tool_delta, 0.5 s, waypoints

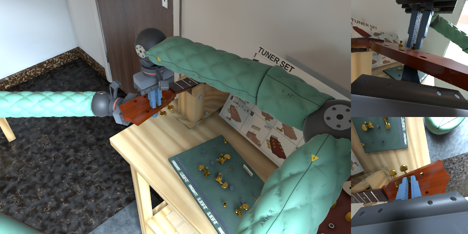R -68 694 751, 0 100 0, -81 0 -59, 9. L -77 746 756, 90 -17 -40, -41 0 -91, 0. Base. Camera 1719, -1 71 70, 100 1 0

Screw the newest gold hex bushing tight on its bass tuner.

R500500501500500626491 L503501501500500500500 B500500500
